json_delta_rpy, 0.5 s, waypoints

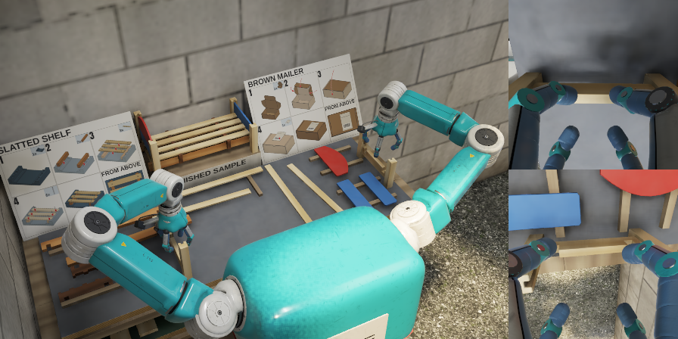R 462 -468 159, 18 -7 -98, 68 -71 18, 78, tips 0 -50 123, 42 0 123, 0 42 123, -42 0 123. L 383 256 114, 0 0 -100, 70 72 0, 43, tips 0 28 123, 28 0 123, 0 -28 123, -28 0 123. Base. Camera -669 468 1293, 69 -30 -66, -41 -91 -2

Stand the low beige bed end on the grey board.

{"right": {"position": {"x": 0.1, "y": 0.1, "z": -0.1}, "grip": 0.36, "thumb": {"thumb_x": 0.0, "thumb_y": 19.6, "thumb_z": 0.0}, "index": {"index_x": -14.7, "index_y": 0.0, "index_z": 0.1}, "middle": {"middle_x": 0.0, "middle_y": -14.7, "middle_z": 0.1}, "ring": {"ring_x": 14.7, "ring_y": 0.0, "ring_z": 0.1}}, "left": {"position": {"x": 0.6, "y": 0.3, "z": 21.0}, "rotation": {"roll": 0.0, "pitch": 0.1, "yaw": 0.0}, "thumb": {"thumb_x": 0.0, "thumb_y": -0.4, "thumb_z": -0.2}, "index": {"index_x": 0.4, "index_y": 0.0, "index_z": 0.4}, "middle": {"middle_x": 0.0, "middle_y": -0.2, "middle_z": -0.2}, "ring": {"ring_x": 0.0, "ring_y": 0.0, "ring_z": -0.2}}, "base": {"forward": -0.1, "left": 0.0, "turn_left": 0.0}}
